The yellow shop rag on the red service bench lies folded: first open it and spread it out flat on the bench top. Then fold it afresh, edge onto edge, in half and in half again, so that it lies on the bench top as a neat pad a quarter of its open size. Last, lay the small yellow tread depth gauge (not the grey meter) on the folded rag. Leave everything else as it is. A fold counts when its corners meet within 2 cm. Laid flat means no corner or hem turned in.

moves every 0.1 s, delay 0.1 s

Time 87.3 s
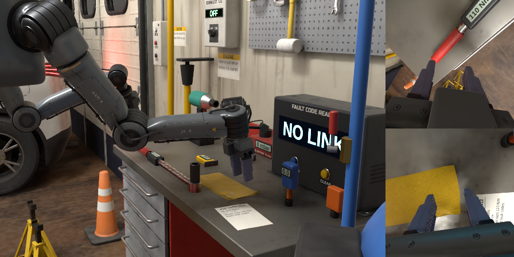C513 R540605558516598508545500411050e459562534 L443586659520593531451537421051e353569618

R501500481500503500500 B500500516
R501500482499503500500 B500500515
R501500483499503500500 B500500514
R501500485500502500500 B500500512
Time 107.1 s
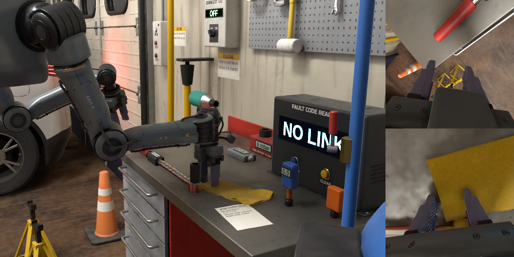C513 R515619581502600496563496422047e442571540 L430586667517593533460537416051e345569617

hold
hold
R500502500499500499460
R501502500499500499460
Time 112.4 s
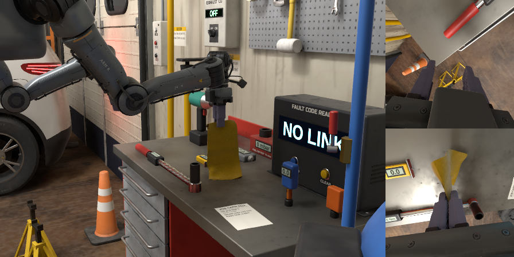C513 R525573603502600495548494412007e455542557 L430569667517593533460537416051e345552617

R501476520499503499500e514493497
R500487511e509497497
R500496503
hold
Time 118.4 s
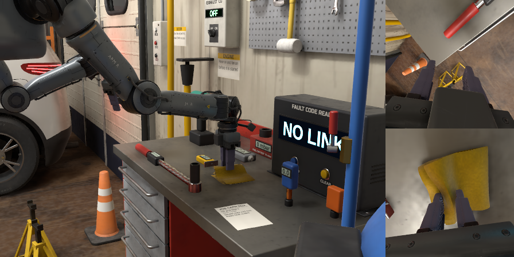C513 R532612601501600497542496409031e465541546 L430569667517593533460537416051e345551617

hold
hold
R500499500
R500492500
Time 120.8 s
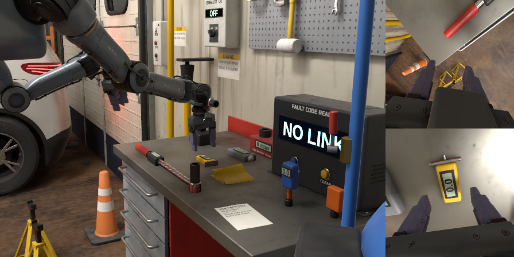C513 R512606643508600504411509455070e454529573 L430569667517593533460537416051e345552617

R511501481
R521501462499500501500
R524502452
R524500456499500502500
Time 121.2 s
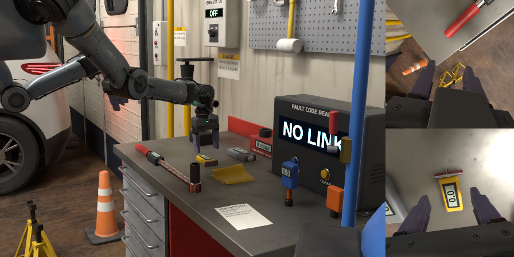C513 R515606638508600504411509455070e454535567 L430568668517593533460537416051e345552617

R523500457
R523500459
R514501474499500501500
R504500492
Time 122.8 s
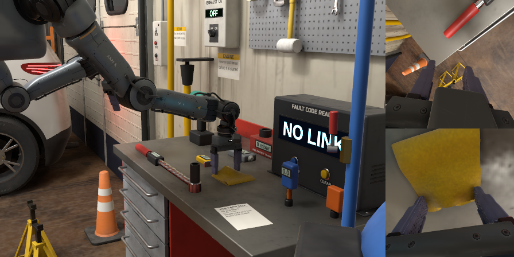C513 R531617606500600500411500455082e461539555 L430569667517593533460537416051e345552617

R500499502
R498487504500500499500
R495476509501500498500
R489472520502500497500
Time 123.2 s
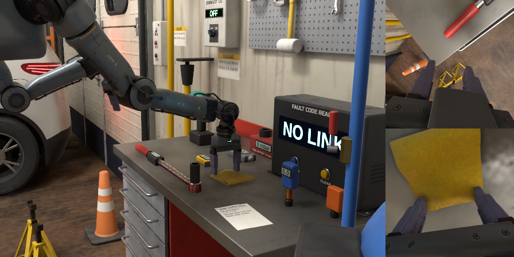C513 R530616607501600500411500455082e460540555 L430569667517593533460537416051e345552617

R485475528502500497500
R489485521
R497495507
hold
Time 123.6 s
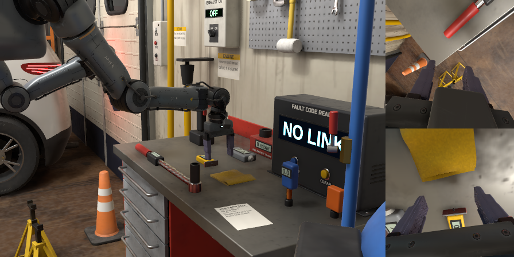C513 R525606617504600503411505455082e456541556 L430569667517593533460537416051e345552617

hold
R492500517500500499488e497494512
R483500534501500498500
R479500542501500498500
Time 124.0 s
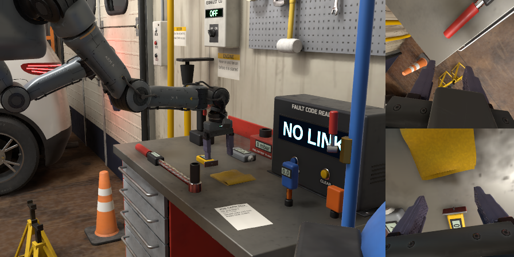C513 R524606619505600502411505455082e456540558 L430569667517593533460537416051e345552617

R481502539
R483508536501500499500
R485513531
R490510518
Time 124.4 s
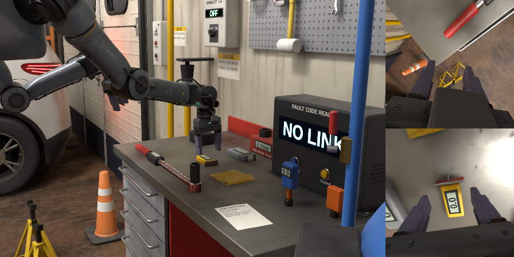C513 R516608637507600504411508455070e454533569 L430569667517593533460537416051e345552617

R497502506500500499500
hold
hold
R501511500
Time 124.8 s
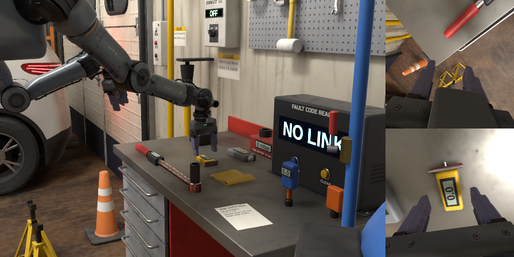C513 R514610641508600504411509455070e455529573 L430569667517593533460537416051e345552617

R501521500
R501520500500499500500
R500515500
R500507500501500501500
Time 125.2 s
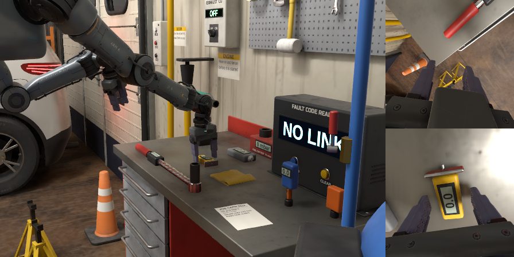C513 R514616641508600504411509455070e459522576 L430569667517593533460537416051e345552617

R500502499
hold
R499500500500500500460
R500500500500500500460
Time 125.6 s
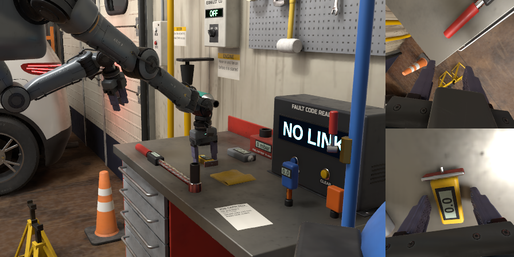C513 R514619641507600504411508455070e461519577 L430569667517593533460537416051e345552617

R500500500500500500460
hold
hold
R500500500500500500460
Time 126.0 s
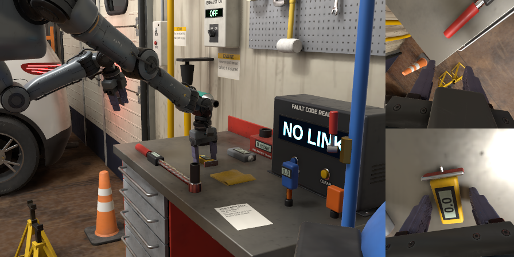C513 R513619641507600504411508455066e461520577 L430569667517593533460537416051e345552617

R500500500500500500460
R500500500500500500490
R500500500500500500490
R500500500500500500490
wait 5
R502491498
R503482495e481526491
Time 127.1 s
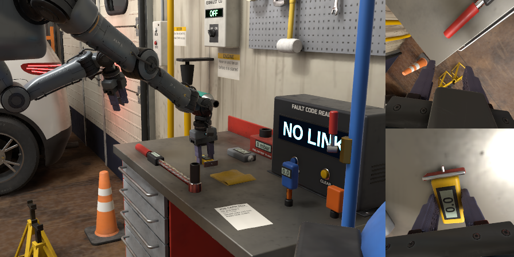C513 R514619641507600504411508455040e461520577 L430569667517593533460537416051e345552617

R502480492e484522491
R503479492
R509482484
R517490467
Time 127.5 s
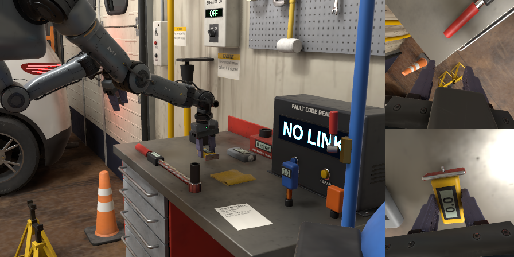C513 R515610638507600505411509455040e454530573 L430569667517593533460537416051e345551616

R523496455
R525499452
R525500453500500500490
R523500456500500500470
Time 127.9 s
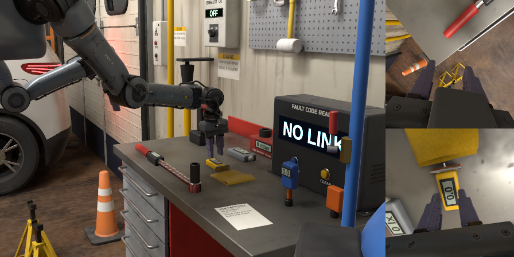C513 R523607624507600505411509455030e454540560 L430569667517593533460537416051e345551616

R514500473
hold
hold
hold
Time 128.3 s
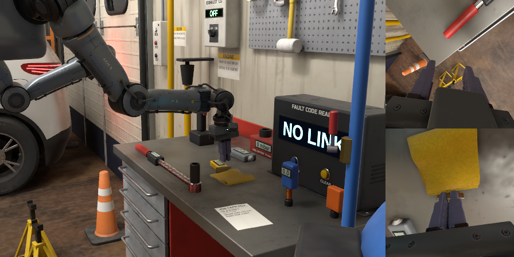C513 R530607609507600505411509455000e455543553 L430569667517593533460537416051e345551616

hold
R497502509500502500540
R494503519500505500540
R492504524500506500540
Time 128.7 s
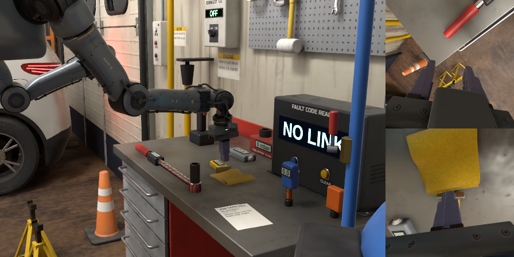C513 R530607610507600504411508456000e455542555 L430569667517593533460537416051e345551617

R492504523500505500540
R492504522500505500540
R494504520500505500540
R496502513500503500540
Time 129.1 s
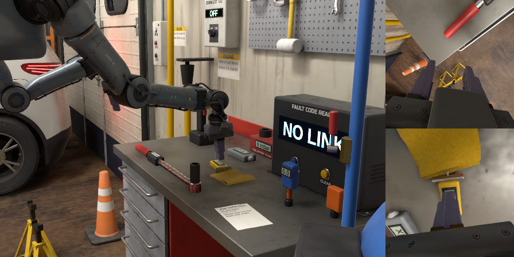C513 R526609620507600504407508463000e456538562 L430569667517593533460537416051e345551617

R498500505500501500540
R500500500500500500540
R500500499501500500528
hold
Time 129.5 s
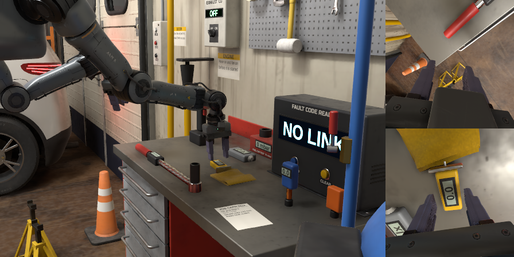C513 R525610624507600503406508466057e456535565 L430569667517593533460537416051e345551617

R500501500500500500500
hold
hold
hold
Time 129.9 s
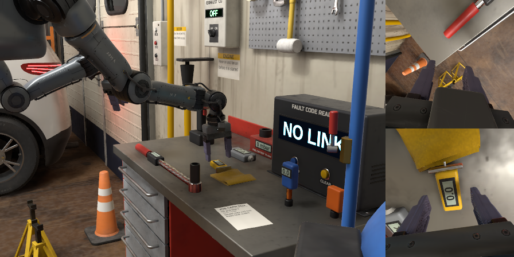C513 R525610624508600504406508466070e456535564 L430569667517593533460537416051e345551617

R500511499
R500521500
R499521500
R500515500
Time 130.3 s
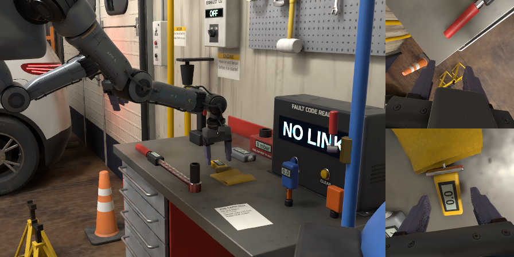C513 R525615624507600504406508466070e457534565 L430569667517593533460537416051e345551617

R500508500
hold
hold
R500500500500500500460
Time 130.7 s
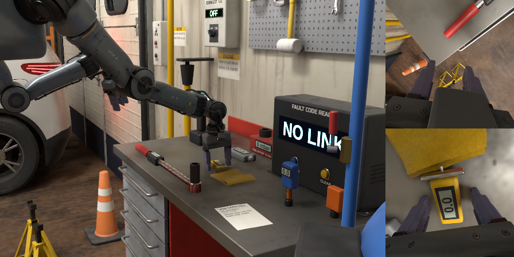C513 R525619624508600504406509466070e458533566 L430569667517593533460537416051e345551617

R500500500500500500460
R500500500500500500460
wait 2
R500500500500500500460
R500500500500500500460
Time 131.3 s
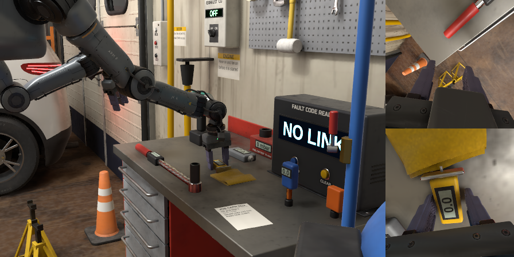C513 R525619624508600504406509466043e458533566 L430569667517593533460537416051e345551617

R500500500500500500490
R500500500500500500490
R500500500500500500490
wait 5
R501483500
R502468497
R506472483499497500500
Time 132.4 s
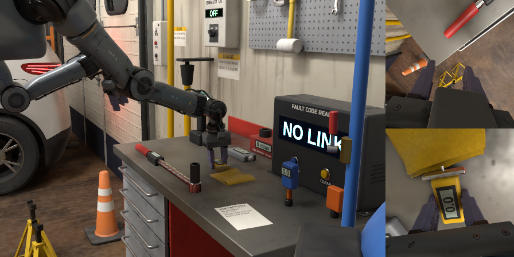C513 R525616624508600504406509466040e457534565 L430569667517593533460537416051e345551617

R513485466499495500500
R518494456500494500500
R518500456500494500500
R515510464499495500500
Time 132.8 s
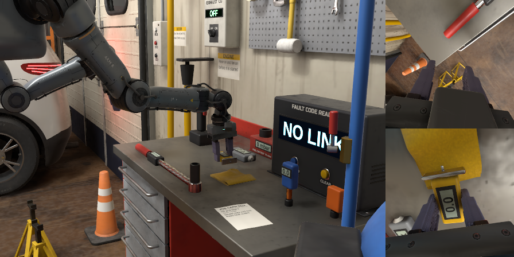C513 R530608611508600504409509460040e456542555 L430569667517593533460537416051e345551616

R511519473499496499500e501503492
R506521486e500500499
R501518496
R501510500
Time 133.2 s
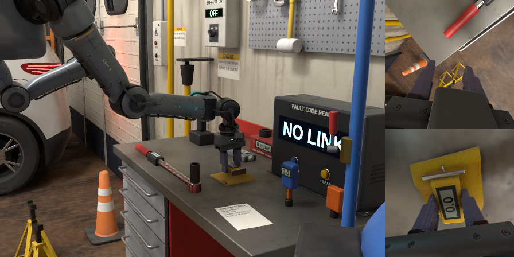C513 R535614599508600504411509455040e456544550 L430569667517593533460537416051e345551617

hold
hold
hold
R499500500500500500518
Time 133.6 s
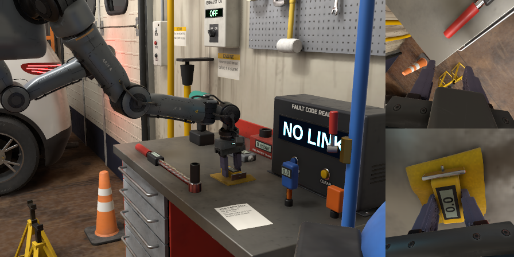C513 R535617599508600504411509455040e456544551 L430569667517593533460537416051e345551617

hold
hold
hold
hold
hold
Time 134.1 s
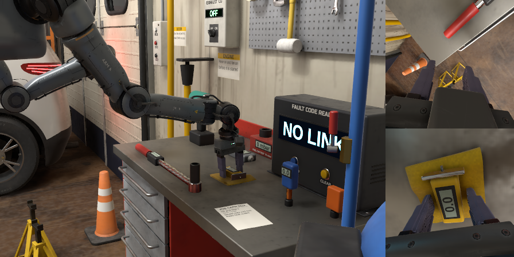C513 R535617599508600504411509455058e456544551 L430569667517593533460537416051e345551617

hold
R500488500
R500470500
R500458499
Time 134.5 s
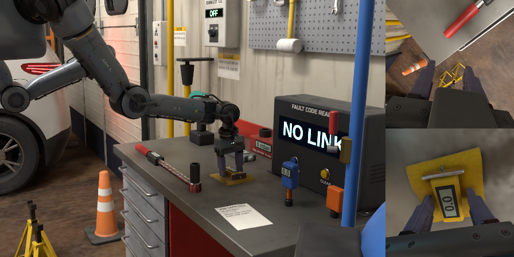C513 R535615599508600504411509455058e456544550 L430569667517593533460537416051e345551617

R498456498
R493458493501500499500
R487462487502500498500
R481466481502500496500
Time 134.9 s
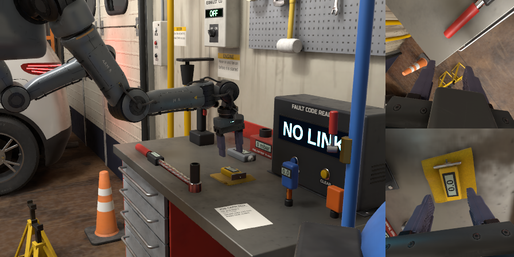C513 R534596598510599505411511455058e456547544 L430569667517593533460537416051e345551616

R478468480502500495500
R483477484502500497500
R493491493
hold
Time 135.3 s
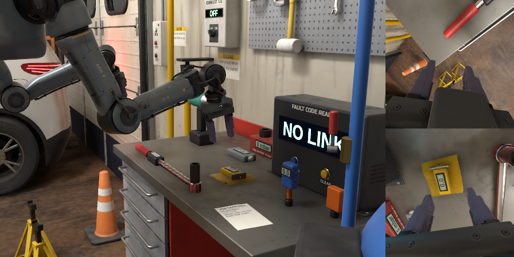C513 R525582590516598508412518455058e451552531 L430569667517593533460537416051e345551616

R500500500
hold
hold
hold
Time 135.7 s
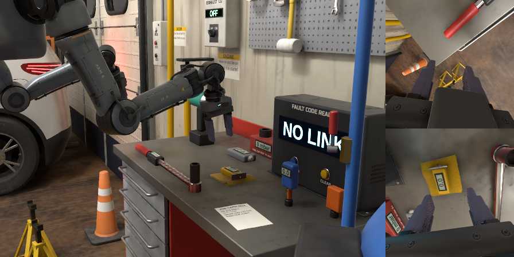C513 R525582590515598508412517455058e451552531 L430569667517593533460537416051e345551617

hold
hold
hold
hold
